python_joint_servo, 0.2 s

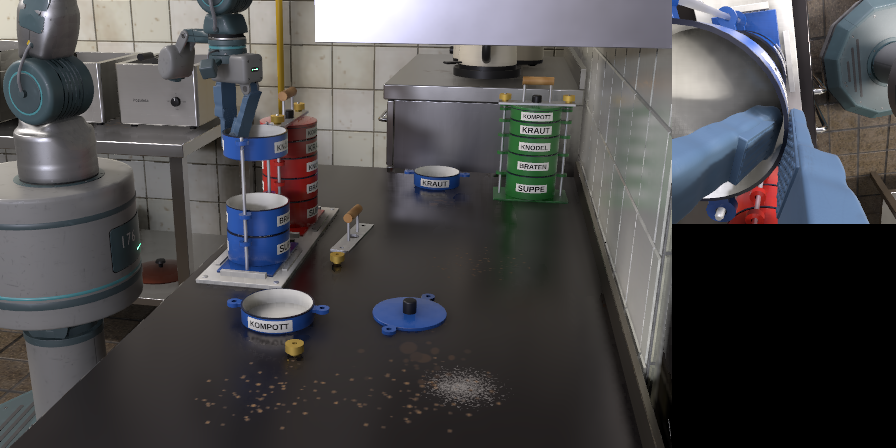R joints 18 8 122 0 50 -78, 420 -124 216, 0 0 -100, -87 49 0, 4. Torso joints 19. Base. Camera 770 -1426 505, -12 94 -32, 99 13 0
arm.servo_j([0.307, 0.138, 2.133, -0.003, 0.867, -1.368])
arm.gripper.move(0.004)
torso.move(0.019)
base.move(0.000, 0.000, 0.000)

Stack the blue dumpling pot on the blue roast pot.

arm.servo_j([0.305, 0.198, 2.181, -0.004, 0.758, -1.366])
arm.gripper.move(0.000)
